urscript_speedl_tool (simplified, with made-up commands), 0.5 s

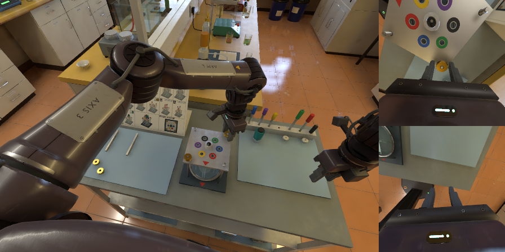R 376 479 199, 0 100 0, 100 0 7, 34. L 150 556 408, 0 100 0, -28 0 96, 36. Base. Camera 751, 0 78 63, 100 0 0

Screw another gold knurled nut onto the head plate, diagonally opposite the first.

right: speedl(in_tool([0.000, 0.000, 0.000, 0.00, 0.00, 0.00]), a=5)
right: rq_move(175)
left: speedl(in_tool([0.000, 0.000, 0.000, 0.00, 0.00, 0.05]), a=5)
left: rq_move(255)
set_base([0.000, 0.000, 0.000])
